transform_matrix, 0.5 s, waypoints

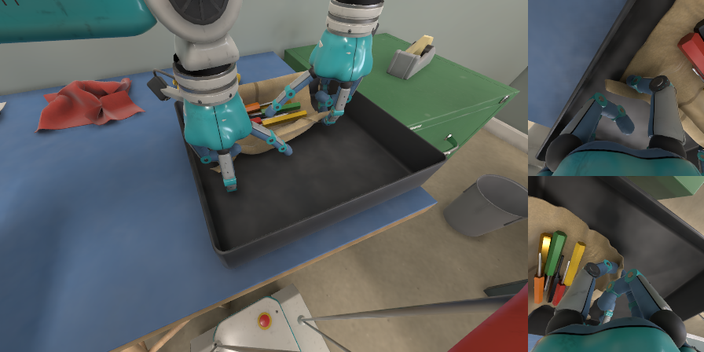R 369 -260 44, 0 0 -100, -94 34 0, 0, tips 0 -5 121, -17 0 79, 0 8 123, -98 0 107. L 352 -70 16, 1 0 -100, 98 -19 1, 44, tips 0 28 123, -17 0 79, 0 -29 123, -97 0 107. Base. Head -26 52. Camera 144 -33 254, 56 -27 -78, -44 -90 0
right matrix: -0.335 -0.942 -0.004 0.369 -0.942 0.335 0.001 -0.260 0.000 0.005 -1.000 0.044; gripper: 0.000; thumb: 0.000 -0.005 0.121; index: -0.017 0.000 0.079; middle: 0.000 0.008 0.123; ring: -0.098 0.000 0.107
left matrix: 0.185 0.983 0.007 0.352 0.983 -0.185 -0.002 -0.070 0.000 0.007 -1.000 0.016; gripper: 0.044; thumb: 0.000 0.028 0.123; index: -0.017 0.000 0.079; middle: 0.000 -0.029 0.123; ring: -0.097 0.000 0.107
base: 0.000 0.000 0.000
head: -0.450 0.901

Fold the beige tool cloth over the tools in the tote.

right thumb: 0.000 -0.002 0.119; index: -0.017 0.000 0.080; middle: 0.000 0.002 0.120; ring: -0.098 0.000 0.106
left matrix: 0.185 0.983 0.005 0.348 0.983 -0.185 -0.002 -0.070 -0.001 0.005 -1.000 0.016; gripper: 0.042; index: -0.017 0.000 0.080; middle: 0.000 -0.028 0.123; ring: -0.098 0.000 0.106
